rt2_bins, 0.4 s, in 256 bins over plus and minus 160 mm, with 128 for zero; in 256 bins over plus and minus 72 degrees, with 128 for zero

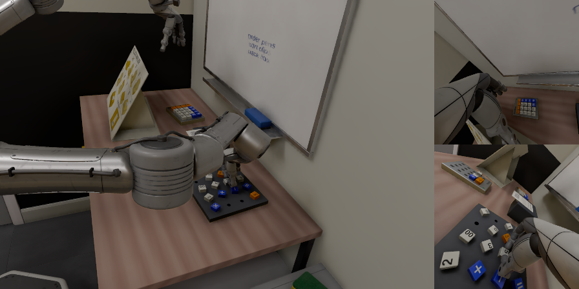R 753 -259 787, 4 -1 -100, 34 94 0, 5, tips 17 36 122, 19 66 123, 7 47 77, -10 44 68. L 799 161 1114, 0 0 -100, -87 -49 0, 104, tips 9 10 133, 25 -112 135, 6 -113 135, -11 -113 131. Base. Camera 214 -817 1379, 56 65 -51, 79 -61 8

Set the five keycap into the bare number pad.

0 128 128 138 128 128 128 255 127 127 128 128 127 128 128 128 125 128 128 126 128 128 128 128 128 128 0 128 128 128 128 128 128 128 128 128 128 128 128 128 128 128
